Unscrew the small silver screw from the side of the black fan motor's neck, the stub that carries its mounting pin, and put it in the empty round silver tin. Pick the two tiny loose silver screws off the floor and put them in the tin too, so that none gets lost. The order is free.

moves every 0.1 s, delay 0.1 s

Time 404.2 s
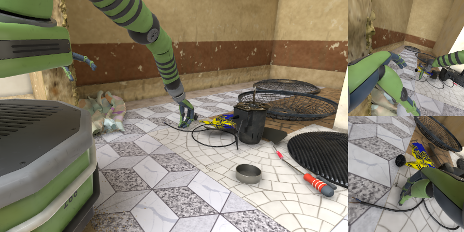C519 R515608531484599496588517545004t519530646i523550644m506549643e481492446 L407535501575564484461524411118t515527641i523390644m506390644e315423483

hold
hold
hold
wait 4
R500499499501497500500
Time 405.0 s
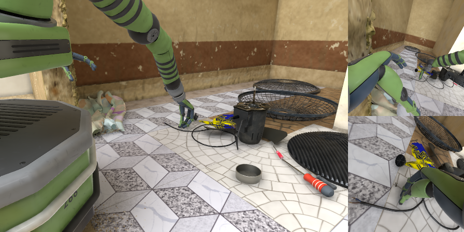C519 R515608531484599496588517545002t519533646i523550644m506549643e481492446 L407535501575564484461524411118t515527641i523390644m506390644e315423483

R500499499502495501500
R500499498503490501500
R500499498504486501500e516485499
R500499497504486501500
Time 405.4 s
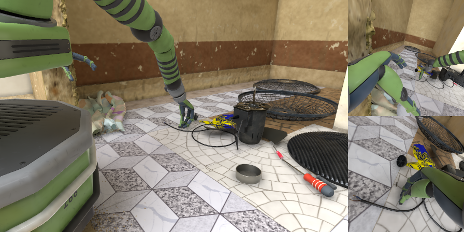C519 R516608531483599497585516551002t519533646i523550644m506549643e483490446 L408535501575564484461524411118t515527641i523390644m506390644e315423483

R500499497504488501500
hold
R500499499
hold
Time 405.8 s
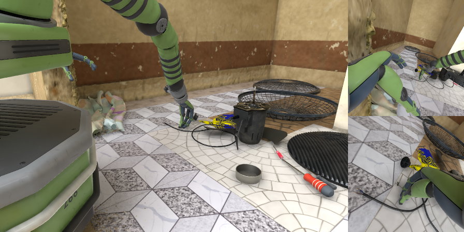C519 R516608530483599498578515561002t519533646i523550644m506549643e487486445 L407535501575564484461524411118t515527641i523390644m506390644e315423483

hold
hold
Rt500505500m500497498
Rt500506500
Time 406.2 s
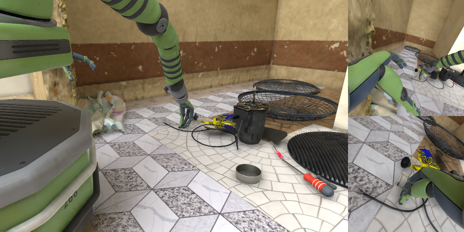C519 R516608531483598498577515562001t519533646i523550644m506548643e488486445 L407535501575564484461524411118t515527641i523390644m506390644e315423483

hold
Rt500505500m499497499
hold
hold
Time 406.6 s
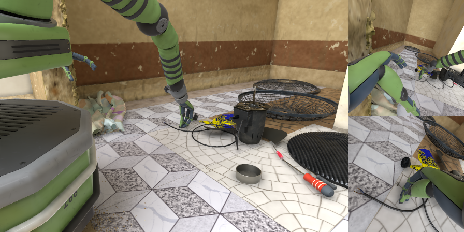C519 R515608531483598498577515562000t519536647i523550644m506545641e488486445 L407535501575564484461524411118t515527641i523390644m506390644e315423483

Rt500502500m500501500
hold
Rt500501499
hold
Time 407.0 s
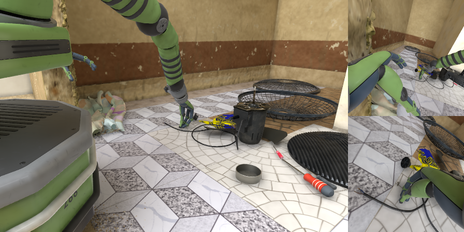C519 R515608531483598498577515562000t519536647i523551644m505544641e488486445 L407535501575564484461524411118t515527641i523390644m506390644e315423483

hold
Rt501503500m500502501
hold
Rt501504500m500503502
Rt500504500
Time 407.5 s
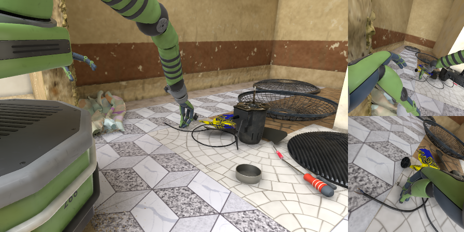C519 R516608531483598498577515562000t519536646i523551644m505545641e488486445 L407535501575564484461524411118t515527641i523390644m506390644e315423483

R500500499502500503500t500505500
R501500498503499505500t499505500m500501501
R501501498505499507500
R502501498506499508500
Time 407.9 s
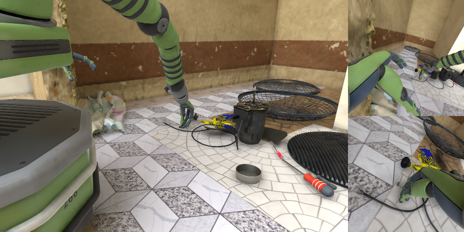C519 R516608530481598500577515562000t520538646i523551644m505546642e489486445 L407535501575564484461524411118t515527641i523390644m506390644e315423483

R502501498505500507500
R501500499505500506500
R501500499t500501500
Rt500501499
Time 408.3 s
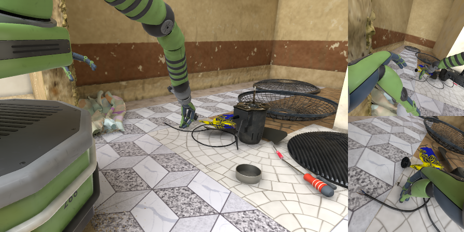C519 R516608530474596504575518563000t519538646i523551644m505546642e493486442 L407535501575564484461524411118t515527641i523390644m506390644e315423483

hold
Rt500501499
Rt500503500
hold
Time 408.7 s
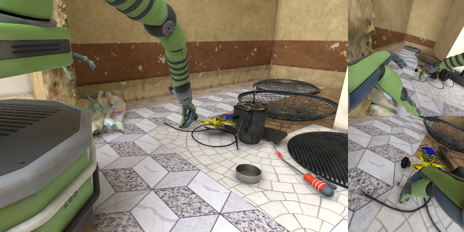C519 R516608530472596506575518564000t520536646i523551644m505546642e494487441 L407535501575564484461524411118t515527641i523390644m506390644e315423483

hold
R499499499
R499498499
R499497499
R500496499
